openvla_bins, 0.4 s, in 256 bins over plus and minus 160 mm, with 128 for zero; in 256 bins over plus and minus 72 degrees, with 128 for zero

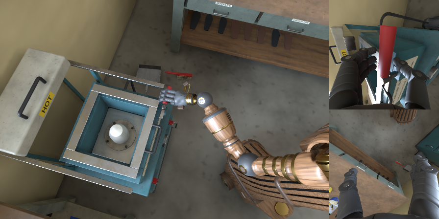R 835 -396 844, -1 32 95, -87 46 -17, 126, tips 0 -75 145, 23 74 147, 0 74 147, -23 74 147. L -1 -56 1099, -81 -4 58, 52 41 75, 38, tips 0 30 145, 23 -26 147, 0 -26 147, -23 -26 147. Camera 1962, 1 -32 -95

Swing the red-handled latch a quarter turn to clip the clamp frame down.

128 128 128 128 128 128 255 128 128 128 128 128 128 128 128 128 128 128 128 127 128 129 128 128 128 21 128 120 128 128 134 128 128 134 128 128 134 128
